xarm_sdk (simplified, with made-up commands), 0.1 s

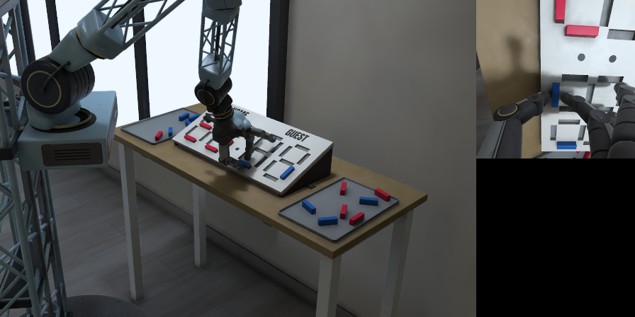R 542 188 60, 33 24 -91, 74 54 41, 18, tips 0 -22 176, 30 111 167, 0 20 179, -30 112 167. Base. Camera 331 -1405 822, 11 90 -43, 99 -12 1
arm.set_servo_cartesian([542.0, 188.3, 60.2, 156.0, 0.1, 125.9])
arm.set_gripper_position(102)
arm.move_thumb(0.0, -21.8, 176.1)
arm.move_index(30.3, 110.7, 167.5)
arm.move_middle(0.0, 19.8, 178.8)
arm.move_ring(-30.3, 111.7, 167.3)
base.move(0.0, 0.0, 0.0)

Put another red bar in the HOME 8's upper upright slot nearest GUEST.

arm.set_servo_cartesian([544.6, 180.2, 69.1, 156.0, 0.1, 125.9])
arm.set_gripper_position(182)
arm.move_thumb(0.0, -29.0, 176.1)
arm.move_index(30.3, 121.7, 159.5)
arm.move_middle(0.0, 27.0, 178.8)
arm.move_ring(-30.3, 121.7, 159.3)
